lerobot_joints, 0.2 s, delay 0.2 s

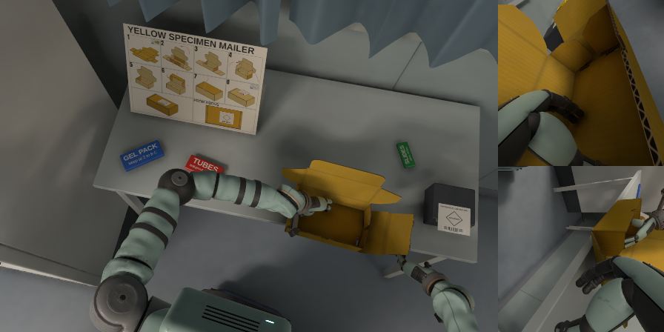R joints 12 85 -28 106 109 -31 -87, 465 -395 850, 63 -19 -75, 9 98 -17, 49, tips 12 8 104, 18 70 105, 4 70 105. L joints 79 24 -84 82 65 -48 49, 502 -88 814, 1 -1 -100, -61 79 -1, 67, tips 12 0 104, 18 -79 105, 3 -80 105. Torso joints 240. Base. Camera 130 -23 2070, 33 13 -94, 37 -93 0
{"right_j1.pos": 12.5, "right_j2.pos": 84.9, "right_j3.pos": -27.9, "right_j4.pos": 106.4, "right_j5.pos": 108.9, "right_j6.pos": -31.1, "right_j7.pos": -87.0, "right_grip.pos": 61, "right_thumb_x.pos": 12.2, "right_thumb_y.pos": 8.3, "right_thumb_z.pos": 104.5, "right_index_x.pos": 17.9, "right_index_y.pos": 70.4, "right_index_z.pos": 105.1, "right_middle_x.pos": 3.6, "right_middle_y.pos": 70.3, "right_middle_z.pos": 105.1, "left_j1.pos": 78.5, "left_j2.pos": 23.6, "left_j3.pos": -84.4, "left_j4.pos": 82.0, "left_j5.pos": 65.4, "left_j6.pos": -47.8, "left_j7.pos": 48.7, "left_grip.pos": 83, "left_thumb_x.pos": 12.3, "left_thumb_y.pos": 0.1, "left_thumb_z.pos": 104.3, "left_index_x.pos": 17.7, "left_index_y.pos": -78.7, "left_index_z.pos": 105.2, "left_middle_x.pos": 3.4, "left_middle_y.pos": -79.7, "left_middle_z.pos": 105.1, "t1.pos": 239.5, "forward.pos": 0.0, "left.pos": 0.0, "turn_left.pos": 0.0}

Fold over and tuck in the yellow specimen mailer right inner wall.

{"right_j1.pos": 21.7, "right_j2.pos": 84.9, "right_j3.pos": -26.6, "right_j4.pos": 104.3, "right_j5.pos": 129.1, "right_j6.pos": -50.7, "right_j7.pos": -84.2, "right_grip.pos": 68, "right_thumb_x.pos": 12.2, "right_thumb_y.pos": 5.8, "right_thumb_z.pos": 104.5, "right_index_x.pos": 17.9, "right_index_y.pos": 71.7, "right_index_z.pos": 105.1, "right_middle_x.pos": 3.7, "right_middle_y.pos": 74.1, "right_middle_z.pos": 104.8, "left_j1.pos": 78.0, "left_j2.pos": 23.3, "left_j3.pos": -84.7, "left_j4.pos": 81.4, "left_j5.pos": 65.4, "left_j6.pos": -47.7, "left_j7.pos": 48.8, "left_grip.pos": 81, "left_thumb_x.pos": 15.9, "left_thumb_y.pos": 1.0, "left_thumb_z.pos": 104.4, "left_index_x.pos": 17.7, "left_index_y.pos": -78.2, "left_index_z.pos": 104.9, "left_middle_x.pos": 2.4, "left_middle_y.pos": -77.2, "left_middle_z.pos": 106.1, "t1.pos": 239.0, "forward.pos": 0.0, "left.pos": 0.1, "turn_left.pos": 0.0}
